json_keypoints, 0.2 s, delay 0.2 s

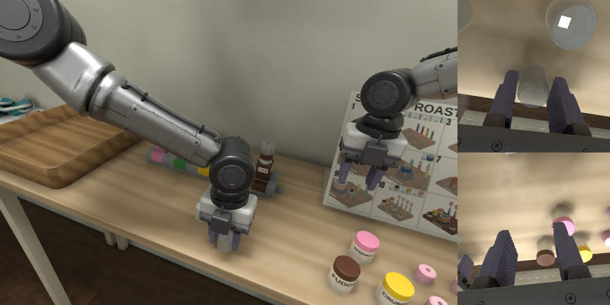R 110 -330 149, 0 0 -100, 0 -100 0, 42. L -30 -107 31, 0 0 -100, 0 -100 0, 35. Base. Camera -349 -199 422, 82 25 -51, 33 -94 6
{"right": {"points": [109.7, -330.2, 269.1, 109.7, -298.7, 149.2, 109.5, -360.7, 149.0]}, "left": {"points": [-29.2, -107.4, 151.0, -29.7, -134.6, 30.9, -29.9, -79.8, 31.0]}, "base": [0.0, 0.0, 0.000]}

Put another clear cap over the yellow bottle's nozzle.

{"left": {"points": [-26.7, -105.9, 160.0, -27.1, -130.5, 39.9, -27.3, -81.0, 40.0]}, "base": [0.0, -0.1, 0.000]}
